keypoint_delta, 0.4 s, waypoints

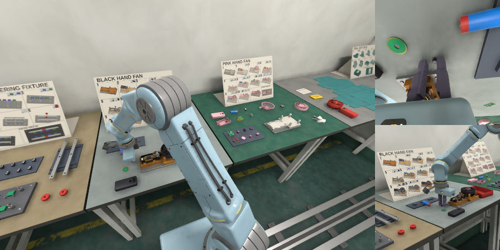R -261 568 420, 0 100 0, -32 0 95, 16. Base. Camera 584, 0 66 75, 100 0 0

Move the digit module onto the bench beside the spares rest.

R529435502502501494497501508 B500500500
